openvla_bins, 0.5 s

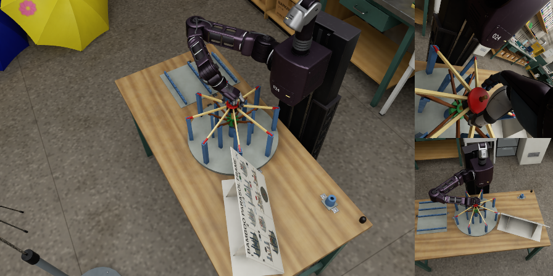R 108 -153 1437, 5 58 81, 96 21 -20, 63, tips 12 1 105, 20 77 106, 5 77 105, -9 34 55, -18 33 50. Base. Camera 1310, -6 -58 -81

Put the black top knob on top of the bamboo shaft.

126 107 99 129 129 127 202 128 128 128 128 128 128 128 128 128 128 128 128 128 128 128 128 128 128
